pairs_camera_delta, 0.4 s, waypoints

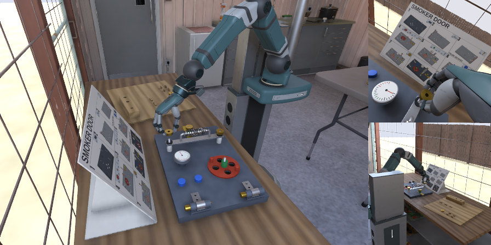R -56 31 826, 7 94 32, -95 16 -26, 23, tips 15 28 124, 24 65 125, 6 66 125. Base. Camera 581, 1 -85 -53

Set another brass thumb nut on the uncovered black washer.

position x=+1 y=+4 z=-4 rotation rx=-0.3 ry=-0.5 rz=-0.2 grip=-15 thumb thumb_x=+1 thumb_y=+11 thumb_z=-2 index index_x=-1 index_y=-7 index_z=-2 middle middle_x=+0 middle_y=-5 middle_z=-2 | base forward=+0 left=+0 turn_left=+0.0
